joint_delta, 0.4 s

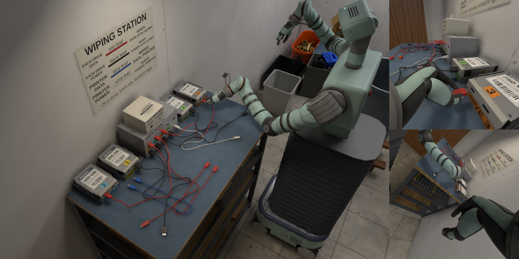R joints 32 59 10 117 130 -121 14, 420 -306 232, 16 -7 -98, 42 91 0, 19, tips 12 17 104, 12 61 105, 6 36 62. L joints 40 -3 -17 76 -11 -107 164, 618 154 46, 75 2 -66, 2 -100 0, 4, tips 14 -28 104, 13 -51 104, 5 -38 52. Torso joints 289. Base. Camera -20 1256 1132, 38 -59 -71, -84 -54 0

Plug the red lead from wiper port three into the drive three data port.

R501501500500501500501500t500500500i500500500m500500500 L488526479520505539480496t501494498i501506498m500501501 B500500500
